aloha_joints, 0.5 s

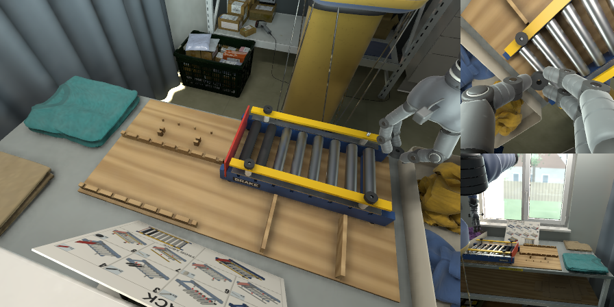R joints 114 8 -127 104 -52 14 -37, 708 68 238, 1 1 -100, -75 -66 -1, 16, tips 0 -20 176, 15 18 178, -15 20 177. Torso joints 825. Base. Camera 1105 -225 653, -57 -14 -81, -24 97 0
[1.985, 0.132, -2.211, 1.816, -0.912, 0.253, -0.654, 0.10, 0.000, -0.020, 0.176, 0.015, 0.018, 0.178, -0.015, 0.020, 0.177, 0.825, 0.000, 0.000, 0.000]

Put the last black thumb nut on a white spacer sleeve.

[2.033, 0.122, -2.246, 1.933, -0.845, 0.225, -1.441, 0.01, 0.000, -0.004, 0.169, 0.015, 0.004, 0.173, -0.015, 0.007, 0.172, 0.825, 0.000, 0.000, 0.000]
